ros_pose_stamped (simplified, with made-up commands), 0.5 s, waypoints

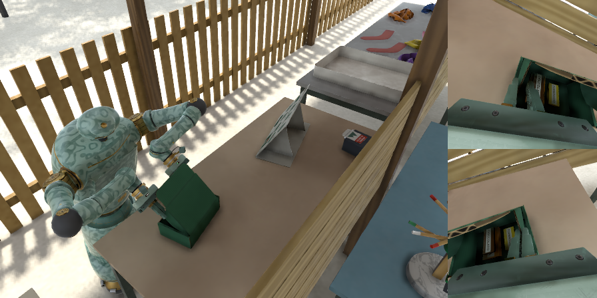R 550 -103 135, 78 0 -62, -5 -100 -6, 2. L 547 108 134, 79 2 -62, 7 -100 6, 18. Base. Camera 1189 -692 1178, -39 66 -65, 87 49 -3
right_pose: {position: {x: 0.5498, y: -0.1026, z: 0.1348}, orientation: {x: -0.899, y: 0.036, z: -0.436, w: 0.017}}
right_gripper: {position: 0.0019}
left_pose: {position: {x: 0.5472, y: 0.1084, z: 0.1339}, orientation: {x: 0.898, y: 0.047, z: 0.438, w: 0.012}}
left_gripper: {position: 0.0179}
base: {forward: 0.0000, left: 0.0000, turn_left: 0.000}

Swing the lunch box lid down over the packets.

right_pose: {position: {x: 0.5499, y: -0.1025, z: 0.1349}, orientation: {x: -0.898, y: 0.036, z: -0.438, w: 0.018}}
right_gripper: {position: 0.0028}
left_pose: {position: {x: 0.5290, y: 0.1127, z: 0.1553}, orientation: {x: 0.910, y: 0.027, z: 0.413, w: 0.006}}
base: {forward: -0.0001, left: -0.0001, turn_left: 0.000}
